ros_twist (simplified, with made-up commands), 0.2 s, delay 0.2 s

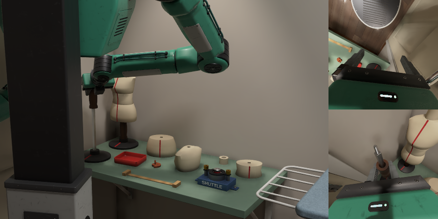R 543 102 259, 70 43 -57, 53 -85 0, 31. L 297 135 199, 0 0 -100, 0 100 0, 110. Base. Camera -1189 -468 659, 95 16 -25, 17 -99 1

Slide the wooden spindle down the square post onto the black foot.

right_twist: {linear: {x: -0.003, y: -0.002, z: -0.207}, angular: {x: -0.01, y: -0.01, z: 0.00}}
right_gripper: {position: 0.000}
left_twist: {linear: {x: 0.000, y: 0.000, z: 0.000}, angular: {x: 0.00, y: 0.00, z: 0.00}}
left_gripper: {position: 0.110}
cmd_vel: {linear: {x: 0.000, y: 0.000}, angular: {z: 0.00}}
